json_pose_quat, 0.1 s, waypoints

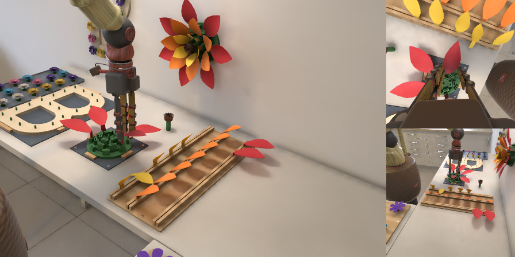R 541 60 85, -4 -9 -99, -85 -52 9, 37. Base. Camera 53 -737 647, 59 62 -51, 74 -66 6
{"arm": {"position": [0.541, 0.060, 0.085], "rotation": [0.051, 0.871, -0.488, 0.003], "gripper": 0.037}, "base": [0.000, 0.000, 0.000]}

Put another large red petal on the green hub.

{"arm": {"position": [0.539, 0.061, 0.078], "rotation": [0.056, 0.865, -0.499, 0.003]}, "base": [0.000, 0.001, 0.000]}
